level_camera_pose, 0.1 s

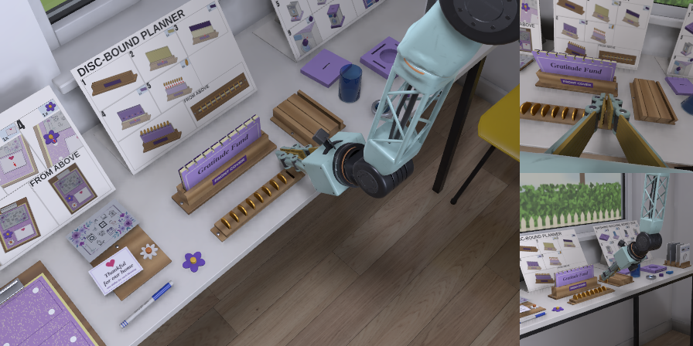R -5 1105 861, -54 60 59, 74 0 67, 4. Camera 1186, -5 80 59, 100 6 0
R499776465446560559574500567004

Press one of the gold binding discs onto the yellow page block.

R494767471446560559574500567000
